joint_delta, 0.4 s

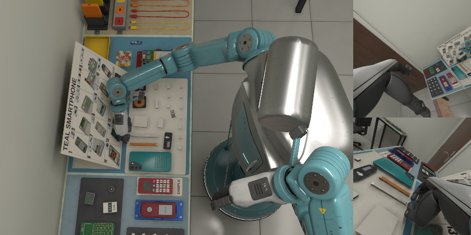R joints 43 25 -31 62 76 -73 -60, 523 -193 847, -9 10 -99, 37 93 6, 1, tips 18 35 106, 19 58 108, 6 44 74. L joints 166 42 -82 97 121 -115 64, 256 198 1483, 0 0 -100, -100 0 0, 96, tips 15 12 123, 21 -106 124, 4 -106 125. Torso joints 364. Base. Camera 387 268 2296, -4 -32 -95, -97 24 -4

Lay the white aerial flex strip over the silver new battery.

R494489497481498511481501t500500500m500500500 B500500500
